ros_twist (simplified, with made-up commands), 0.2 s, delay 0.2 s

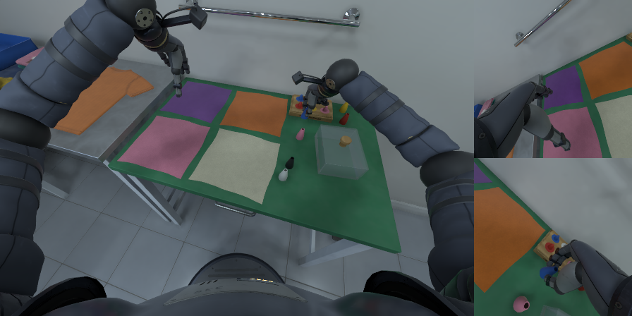R 656 -275 837, -1 0 -100, 99 -16 -1, 14, tips 15 30 124, 23 59 125, 6 58 126, -10 42 56, -22 42 51. L 600 146 994, 0 0 -100, -100 0 0, 96, tips 15 12 123, 21 -106 124, 4 -106 125, -13 -107 122, -28 -104 102. Base. Head -1 54. Camera 123 -1 1270, 59 -1 -81, -2 -100 0

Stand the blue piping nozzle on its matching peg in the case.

right_twist: {linear: {x: 0.122, y: -0.016, z: 0.033}, angular: {x: 0.00, y: 0.00, z: 0.00}}
right_gripper: {position: 0.000}
right_thumb: {thumb_x: 0.000, thumb_y: 0.000, thumb_z: 0.000}
right_index: {index_x: 0.000, index_y: 0.000, index_z: 0.000}
right_middle: {middle_x: 0.000, middle_y: 0.000, middle_z: 0.000}
right_ring: {ring_x: 0.000, ring_y: 0.000, ring_z: 0.000}
right_little: {little_x: 0.000, little_y: 0.000, little_z: 0.000}
left_twist: {linear: {x: 0.000, y: 0.000, z: 0.000}, angular: {x: 0.00, y: 0.00, z: 0.00}}
left_gripper: {position: 0.096}
left_thumb: {thumb_x: 0.000, thumb_y: 0.000, thumb_z: 0.000}
left_index: {index_x: 0.000, index_y: 0.000, index_z: 0.000}
left_middle: {middle_x: 0.000, middle_y: 0.000, middle_z: 0.000}
left_ring: {ring_x: 0.000, ring_y: 0.000, ring_z: 0.000}
left_little: {little_x: 0.000, little_y: 0.000, little_z: 0.000}
cmd_vel: {linear: {x: 0.000, y: 0.000}, angular: {z: 0.00}}
head: {pan: 0.00, tilt: 0.00}
